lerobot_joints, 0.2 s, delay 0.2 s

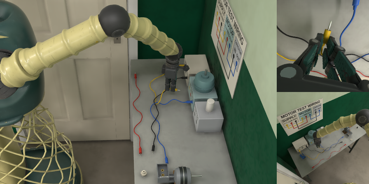R joints 121 4 27 87 -38 -44 64, 822 -34 90, 1 0 -100, -39 -92 0, 11. Torso joints 696. Camera 458 -1335 1323, 11 72 -69, 99 -15 0
{"j1.pos": 121.1, "j2.pos": 4.5, "j3.pos": 27.1, "j4.pos": 86.7, "j5.pos": -38.0, "j6.pos": -44.3, "j7.pos": 63.5, "grip.pos": 10, "t1.pos": 696.1}

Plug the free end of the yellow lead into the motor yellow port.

{"j1.pos": 115.0, "j2.pos": 3.8, "j3.pos": 31.5, "j4.pos": 79.1, "j5.pos": -42.1, "j6.pos": -48.1, "j7.pos": 48.9, "grip.pos": 0, "t1.pos": 696.2}
